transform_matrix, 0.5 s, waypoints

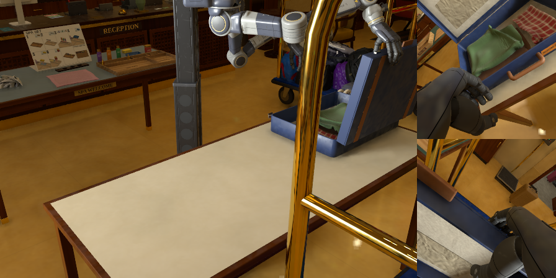R 707 -286 423, -3 3 -100, 74 -67 -4, 64, tips 15 8 124, 21 86 126, 4 86 125, -12 87 121, -27 89 109. L 422 308 212, 0 0 -100, -75 67 0, 22, tips 15 -28 125, 21 -65 126, 4 -65 126, -12 -66 122, -28 -68 109. Base. Camera 238 -1960 866, -12 89 -43, 99 12 -2
right matrix: 0.670 0.741 -0.030 0.707 0.742 -0.670 0.031 -0.286 0.003 -0.043 -0.999 0.423; gripper: 0.064; thumb: 0.015 0.008 0.124; index: 0.021 0.086 0.126; middle: 0.004 0.086 0.125; ring: -0.012 0.087 0.121; little: -0.027 0.089 0.109
left matrix: -0.666 -0.746 -0.002 0.422 -0.746 0.666 -0.003 0.308 0.003 0.000 -1.000 0.212; gripper: 0.022; thumb: 0.015 -0.028 0.125; index: 0.021 -0.065 0.126; middle: 0.004 -0.065 0.126; ring: -0.012 -0.066 0.122; little: -0.028 -0.068 0.109
base: 0.000 0.000 0.000

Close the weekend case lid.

right matrix: 0.664 0.748 -0.023 0.702 0.748 -0.663 0.022 -0.283 0.001 -0.032 -0.999 0.424; gripper: 0.057; thumb: 0.015 0.011 0.124; index: 0.021 0.085 0.126; middle: 0.004 0.084 0.125; ring: -0.013 0.085 0.121; little: -0.027 0.088 0.109
left matrix: -0.666 -0.746 -0.002 0.422 -0.746 0.666 -0.003 0.308 0.004 0.000 -1.000 0.212; middle: 0.004 -0.066 0.126
